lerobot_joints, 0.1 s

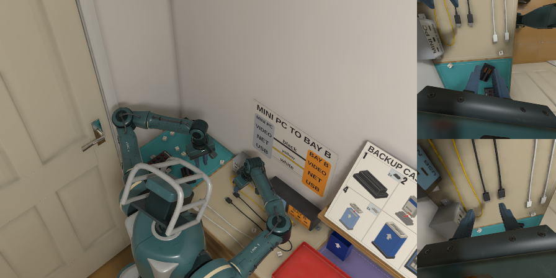R joints 90 -5 -94 66 99 -71 -26, 469 153 897, -3 29 -96, -100 -9 1, 51. L joints 139 66 -125 123 111 -89 130, 357 285 1008, 0 0 -100, -98 18 0, 24. Torso joints 339. Base. Camera -288 -728 2500, 37 55 -75, 81 -59 -3
{"right_j1.pos": 90.1, "right_j2.pos": -4.8, "right_j3.pos": -93.7, "right_j4.pos": 65.7, "right_j5.pos": 99.4, "right_j6.pos": -71.5, "right_j7.pos": -26.0, "right_grip.pos": 46, "left_j1.pos": 138.6, "left_j2.pos": 65.8, "left_j3.pos": -124.9, "left_j4.pos": 122.7, "left_j5.pos": 110.9, "left_j6.pos": -89.3, "left_j7.pos": 130.2, "left_grip.pos": 22, "t1.pos": 339.0, "forward.pos": 0.0, "left.pos": 0.0, "turn_left.pos": 0.0}

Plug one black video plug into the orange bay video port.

{"right_j1.pos": 89.3, "right_j2.pos": -8.8, "right_j3.pos": -94.3, "right_j4.pos": 61.4, "right_j5.pos": 98.9, "right_j6.pos": -70.5, "right_j7.pos": -26.5, "right_grip.pos": 22, "left_j1.pos": 138.9, "left_j2.pos": 65.7, "left_j3.pos": -124.6, "left_j4.pos": 122.4, "left_j5.pos": 111.3, "left_j6.pos": -89.7, "left_j7.pos": 130.1, "left_grip.pos": 22, "t1.pos": 335.8, "forward.pos": -0.2, "left.pos": -0.1, "turn_left.pos": 0.0}
